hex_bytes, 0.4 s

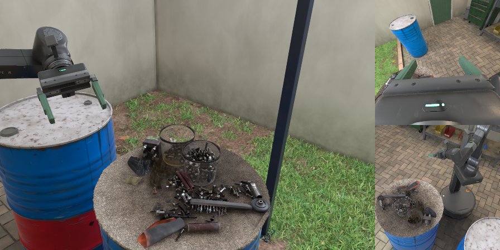R -249 333 669, 47 48 -74, -86 8 -50, 109. Camera 1620, 1 48 88, 100 -2 0

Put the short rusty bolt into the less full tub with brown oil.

44A5CD8C8A6B7175E73A1
